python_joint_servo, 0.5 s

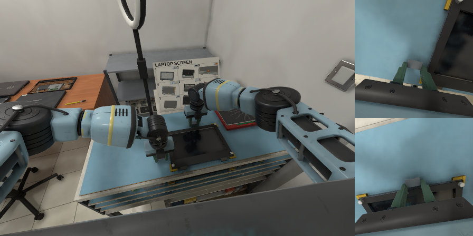R joints 92 15 -109 49 99 -69 28, 595 -175 36, 1 0 -100, 10 -99 0, 35. L joints 95 12 -111 93 -97 68 -92, 406 19 37, 0 1 -100, 8 -100 -1, 35. Torso joints 510. Base. Head -8 45. Camera 104 -11 588, 70 -10 -71, -14 -99 0
right.servo_j([1.605, 0.261, -1.911, 0.855, 1.720, -1.202, 0.488])
right.gripper.move(0.035)
left.servo_j([1.651, 0.212, -1.943, 1.623, -1.688, 1.194, -1.610])
left.gripper.move(0.035)
torso.move(0.510)
base.move(0.000, 0.000, 0.000)
head.move(-0.140, 0.784)

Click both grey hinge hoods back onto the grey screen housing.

right.servo_j([1.747, 0.554, -2.011, 1.445, 1.636, -1.142, 0.783])
right.gripper.move(0.025)
left.servo_j([1.669, 0.033, -1.896, 1.623, -1.663, 1.255, -1.445])
left.gripper.move(0.025)
head.move(-0.143, 0.785)
